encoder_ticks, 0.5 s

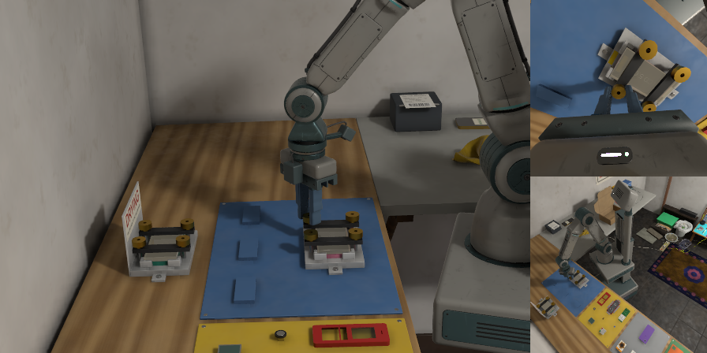R joints -17 12 -7 129 2 39 134, 422 65 858, 0 0 -100, -81 58 0, 25. Torso joints 416. Camera 40 1336 1484, 32 -87 -38, -94 -33 -5
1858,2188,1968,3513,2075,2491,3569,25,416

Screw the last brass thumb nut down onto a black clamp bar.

1843,2188,1951,3512,2080,2493,3665,40,416
